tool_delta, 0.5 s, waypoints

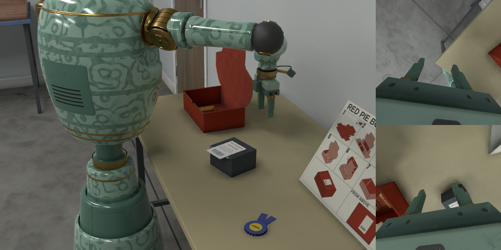R 256 689 1567, 1 100 1, 27 0 -96, 66. L -246 640 2169, -1 100 0, 69 1 -72, 67. Base. Camera 1638, -1 43 90, 100 2 0

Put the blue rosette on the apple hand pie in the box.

R500499500 L501499501500500500500 B524545367
